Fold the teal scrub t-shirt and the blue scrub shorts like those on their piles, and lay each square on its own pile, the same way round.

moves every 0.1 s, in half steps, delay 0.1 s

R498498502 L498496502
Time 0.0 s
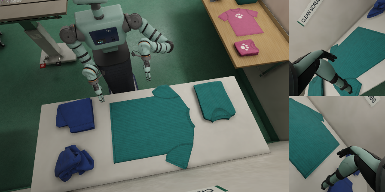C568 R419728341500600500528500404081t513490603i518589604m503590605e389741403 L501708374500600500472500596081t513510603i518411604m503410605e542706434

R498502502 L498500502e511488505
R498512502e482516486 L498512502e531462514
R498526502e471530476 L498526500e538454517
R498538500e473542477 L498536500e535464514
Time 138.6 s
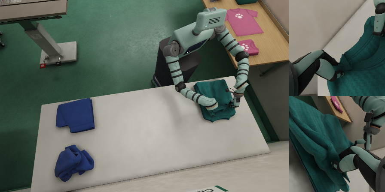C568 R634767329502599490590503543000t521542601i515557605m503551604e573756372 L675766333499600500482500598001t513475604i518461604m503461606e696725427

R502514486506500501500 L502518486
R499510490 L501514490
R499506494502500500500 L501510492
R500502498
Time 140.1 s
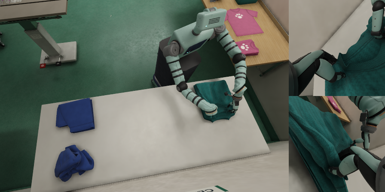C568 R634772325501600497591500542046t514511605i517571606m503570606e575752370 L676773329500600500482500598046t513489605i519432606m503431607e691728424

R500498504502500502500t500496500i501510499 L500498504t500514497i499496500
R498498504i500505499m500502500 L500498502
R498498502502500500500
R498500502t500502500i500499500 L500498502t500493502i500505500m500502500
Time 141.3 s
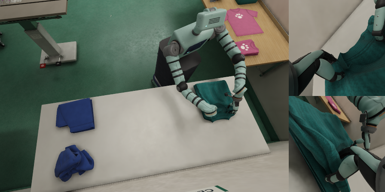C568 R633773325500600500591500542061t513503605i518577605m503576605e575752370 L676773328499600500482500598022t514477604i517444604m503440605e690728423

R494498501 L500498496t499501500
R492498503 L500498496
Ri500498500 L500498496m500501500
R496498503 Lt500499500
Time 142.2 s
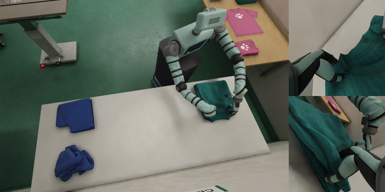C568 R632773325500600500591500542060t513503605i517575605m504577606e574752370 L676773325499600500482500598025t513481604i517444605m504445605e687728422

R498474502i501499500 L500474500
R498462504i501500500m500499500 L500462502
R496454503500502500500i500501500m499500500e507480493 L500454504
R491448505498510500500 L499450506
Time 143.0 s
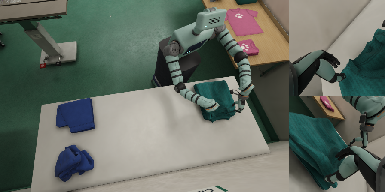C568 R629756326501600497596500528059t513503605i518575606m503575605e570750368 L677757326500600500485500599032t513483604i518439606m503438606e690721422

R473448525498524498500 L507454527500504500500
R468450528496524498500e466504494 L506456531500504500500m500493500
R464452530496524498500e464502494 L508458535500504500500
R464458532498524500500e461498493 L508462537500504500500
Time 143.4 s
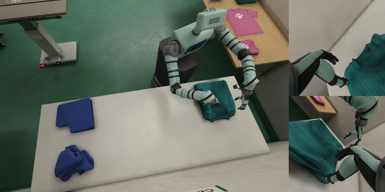C568 R622745332502600493600499509059t513503605i518575605m503575605e562751366 L678747332500600499488500599059t513497604i518425606m503425605e696717425

R466464530498522500500 L508468535500504500500
R471472527498516498500 L506476531
R477478521500512498500 L505482527502502500500
R486486512500506500500 L502488514
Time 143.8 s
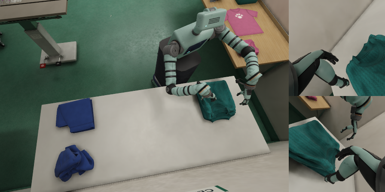C568 R615738338502600491600498493059t513503605i518575605m503575605e552751365 L680741339500600499490501599060t513497604i518425606m503424605e702715430

L501494506
hold
hold
hold
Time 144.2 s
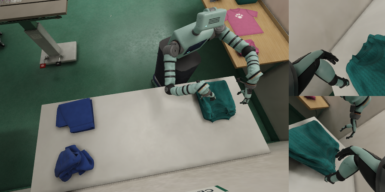C568 R614738338502600491600498492059t513503605i518575606m503575605e550750364 L680740340500600500490500600060t513497604i518425606m503424605e703714431

hold
R502496504
hold
hold
R500496502
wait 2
R508500501500506500500t500497500i500503500m500503500
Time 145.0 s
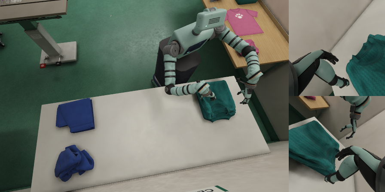C568 R615738338502600491600498492059t513503605i518575606m503575605e550749364 L680740340500600500490500600060t513497604i518425606m503424605e703714431

R516504500502514500500
R522506499502520498500
R525510497502522498500e531516510
R529514497502526500500
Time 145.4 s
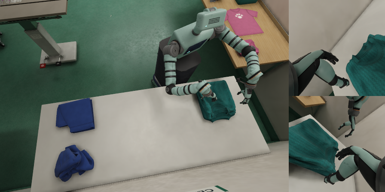C568 R618739338501600493598498483064t512501605i518578606m503578605e552750364 L680740340500600500490500600060t513497604i518425606m503424605e703714431

R531516496502530500500
R531516496502532498500
R529516495502532498500
R525518495502530498500e529514514
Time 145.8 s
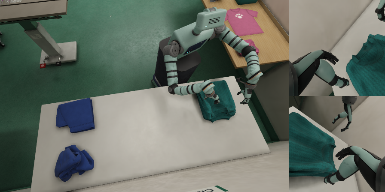C568 R625744336500600495591498458065t512500605i518578606m503578605e559754367 L680740340500600500490500600060t513497604i518425606m503424605e703714431

R525518497502530498500e528514516
R523518497502532500500e523512513
R519520496502532500500
R519520496502530498500
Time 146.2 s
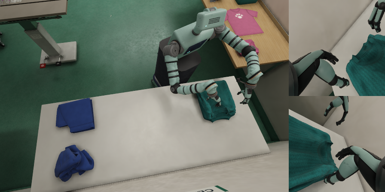C568 R630748335499600497580499440065t512500605i518578606m503578605e563756369 L680740340500600500490500600060t513497604i518425606m503424605e703714431

R515520496500530498500
R512520497502530500500
R510520497502530500500
R508520497500532498500
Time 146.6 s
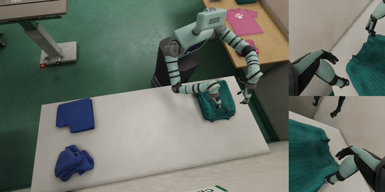C568 R634754333499600500564500423065t512500605i518578606m503578605e567757371 L680740340500600500490500600060t513497604i518425606m503424605e703714431

R508520497500532498500
R506520497500530500500
R506522497500530500500
R504526498500528500500
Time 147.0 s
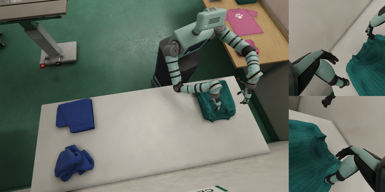C568 R636760332500600500540500408065t512500605i518578606m503578605e571760374 L680740340500600500490500600060t513497604i518425606m503424605e703714431

R502532500498524500500
R496540500498514500500
R490544501500504500500
R472532499
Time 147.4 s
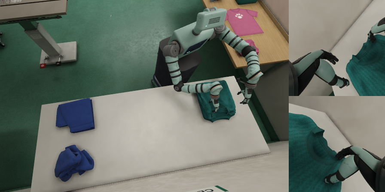C568 R636768331500600500526500404065t512500605i518578606m503578605e570764377 L680740340500600500490500600060t513497604i518425606m503424605e703714431

R458512495
R464488496500500500500
R474470497
R482456500500494502500
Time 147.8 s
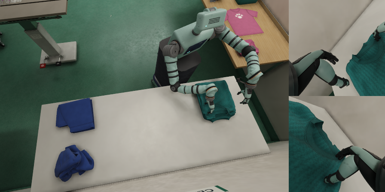C568 R630771330501600500526500404065t513500605i518578606m503578605e565766377 L680740340500600500490500600060t513497604i518425606m503424605e703714431

R488446503498486502500
R487446505496476502500e490480481
R483450506496470502500e483480478
R481450510496470500500e482482482
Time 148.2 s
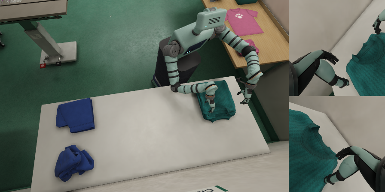C568 R627761330500600498537499407065t513500605i518578606m503578605e564763375 L680740340500600500490500600060t513497604i518425606m503424605e703714431

R482452512496470500500
R480452514496470502500
R478454517498468502500
R478454519498468502500
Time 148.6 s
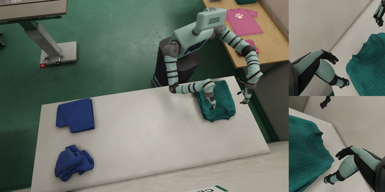C568 R623750332500600495557496418065t513500605i518578606m503578605e560760371 L680740340500600500491500600060t513497604i518425606m503424605e703714431

R477456521496470502500
R477462521498472500500e472480483
R478466519498476500500e464474480
R482472518498480500500e472478484
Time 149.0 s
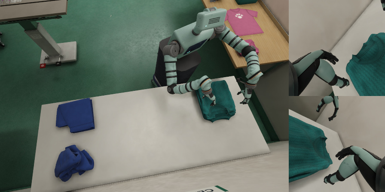C568 R617741336501600492577494436065t513500605i518578606m503578605e552754366 L680740340500600500490500600060t513497604i518425606m503424605e703715431

R486480514500486500500e485488492
R493488509500492500500e496496498
Re504500500
hold
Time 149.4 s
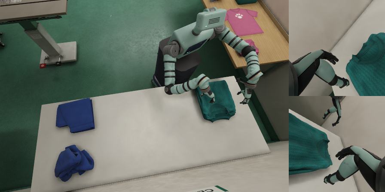C568 R615738338502600491582494443065t513500605i518578606m503578605e550752365 L680740340500600500490500600060t513497604i518425606m503424605e703715431

hold
B500499500
B499496499
B499491498
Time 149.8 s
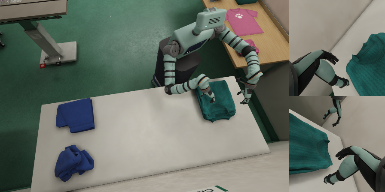C568 R614738338502600491582494443065t513500605i518578606m503578605e549752365 L680740340500600500491500600060t513497604i518425606m503424605e702715431

B498485497
B497480496
B496476495
B496472494
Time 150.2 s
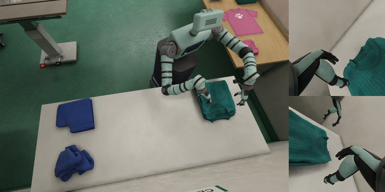C568 R606738336501600491582494443065t513500605i518578606m503578605e543752363 L672740337500600500492500600060t513497604i518425606m503424605e697715428

B495467493
B495463492
B494458491
B493454490
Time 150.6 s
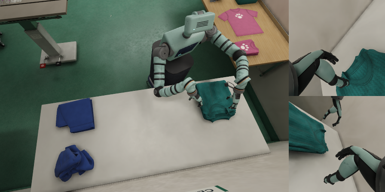C568 R589738330501600491580494441065t513500605i518578606m503578605e527752359 L654740329500600500494500600060t513497604i518425606m503424605e682715421

B492451490
B492448489
B492444488
R498496502 B491441487
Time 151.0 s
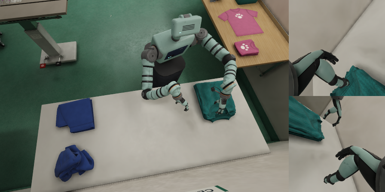C568 R558737321501600491578494438065t513500605i518578606m503578605e495752352 L623740318500600500498500600060t513497604i518425606m503424605e653714407

B490439487
B490436487
B490434486
B490432485
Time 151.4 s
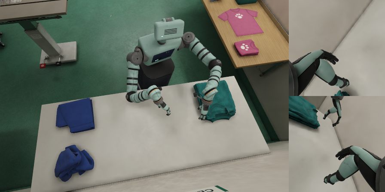C568 R528737314501600491576494435065t513500605i518578606m503578605e471752348 L594740309500600500501500600060t513497604i518425606m503424605e630714398

B489431485
B489430485
B489429485
B489428485
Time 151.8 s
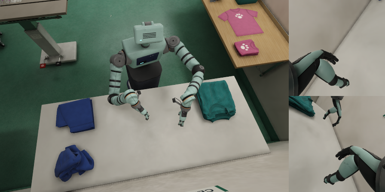C568 R486738306500600491572494431065t513500605i518578606m503578605e426752342 L551740297500600500507500600060t513497604i518425606m503424605e588714383

B489428485
B489428485
B488428484
B488430485
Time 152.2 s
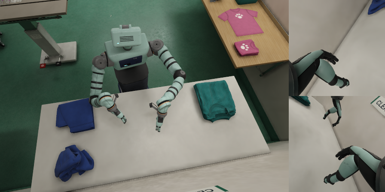C568 R447738300500600491569494428065t513500605i518578606m503578605e389752339 L511741288500600500511500599060t513497604i518425606m503424605e553714372

B489432485
B490432485
B490434486
B490437487
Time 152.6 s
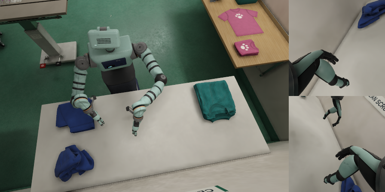C568 R414737297500600491566494425065t513500605i518578606m503578605e362752339 L478740282500600500515500599060t513497604i518425606m503424605e527714365

B491439487
B491441488
B492445488
B492448489
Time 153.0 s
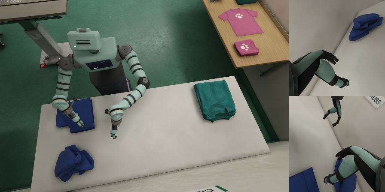C568 R381738295499600491563494422065t513500605i518578606m503578605e330752338 L444740277500600500519500598060t513497604i518425606m503424605e496714359

B492451490
B493455490
B494459491
B495463492
